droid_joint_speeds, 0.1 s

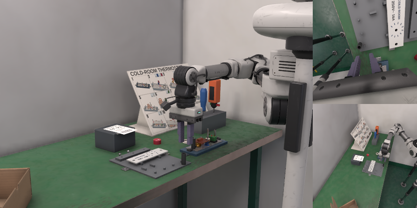R joints 51 101 -80 137 -75 89 -6, 538 107 885, -1 0 -100, 100 6 -1, 27. Torso joints 553. Base. Camera -295 1022 1284, 71 -67 -21, -68 -73 -1

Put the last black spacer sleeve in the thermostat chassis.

[-0.23, 0.01, -0.11, 0.04, -0.07, -0.09, 0.25, 0.76, 0.000, 0.000, 0.000, 0.00]
